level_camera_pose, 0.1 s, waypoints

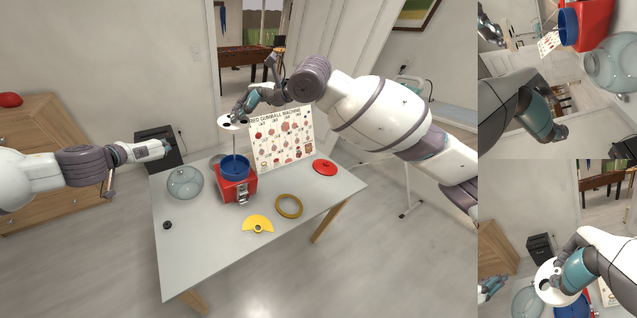R -13 251 509, -70 72 -6, -8 0 100, 5, tips 23 41 152, 25 75 154, 9 56 79. L -325 374 493, -32 44 84, -93 2 -37, 34, tips 21 -21 153, 22 -95 155, 9 -54 93. Base. Head 0 41. Camera 1378, 0 66 75, 100 0 0
R497563377430572494492500600005t500500500i500500500m500500500 L419594373468544584407502463034t500500500i500500500m500500500 B500500500 E500500

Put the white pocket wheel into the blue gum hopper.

R497563377430571494492500600000t505527490i504474489 L419594373468544584407501464034i500501500 B500499500 E504501
